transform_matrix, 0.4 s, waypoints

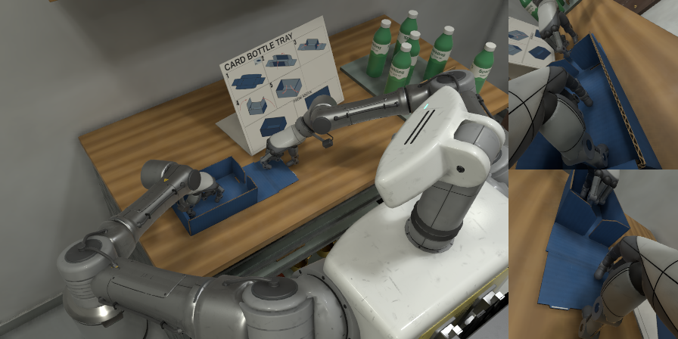R 637 -191 7, 4 8 -100, 37 92 9, 29, tips 14 18 123, 17 79 123, 7 47 80, -11 43 71. L 624 73 16, 2 0 -100, -9 100 0, 43, tips 12 -10 131, 16 -92 132, 6 -47 80, -11 -43 71. Base. Camera -124 428 1115, 54 -38 -75, -56 -83 1
right matrix: -0.927 0.372 0.040 0.637 0.374 0.924 0.082 -0.191 -0.007 0.091 -0.996 0.007; gripper: 0.029; thumb: 0.014 0.018 0.123; index: 0.017 0.079 0.123; middle: 0.007 0.047 0.080; ring: -0.011 0.043 0.071
left matrix: -0.996 -0.093 0.017 0.624 -0.093 0.996 -0.003 0.073 -0.016 -0.005 -1.000 0.016; gripper: 0.043; thumb: 0.012 -0.010 0.131; index: 0.016 -0.092 0.132; middle: 0.006 -0.047 0.080; ring: -0.011 -0.043 0.071
base: 0.000 0.000 0.000

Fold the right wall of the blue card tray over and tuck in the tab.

right matrix: -0.928 0.370 0.049 0.637 0.373 0.920 0.116 -0.183 -0.002 0.126 -0.992 0.014; gripper: 0.017; thumb: 0.016 0.025 0.122; middle: 0.006 0.047 0.080; ring: -0.011 0.043 0.072
left matrix: -0.996 -0.092 0.005 0.621 -0.092 0.996 0.002 0.074 -0.005 0.002 -1.000 0.001; gripper: 0.040; thumb: 0.012 -0.012 0.130; index: 0.017 -0.089 0.133; middle: 0.006 -0.047 0.079
